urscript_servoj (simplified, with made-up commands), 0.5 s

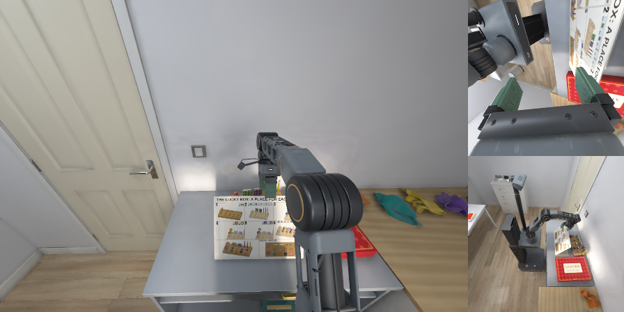R joints -5 26 79 2 105 -86, 469 43 377, -49 -1 -87, 87 2 -49, 94. Torso joints 578. Base. Camera 30 167 808, 85 1 -53, 1 -100 0
servoj([-0.0892, 0.4487, 1.3721, 0.0341, 1.8354, -1.5016])
rq_move(0)
set_torso([0.578])
set_base([0.000, 0.000, 0.0000])

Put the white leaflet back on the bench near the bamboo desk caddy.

halt
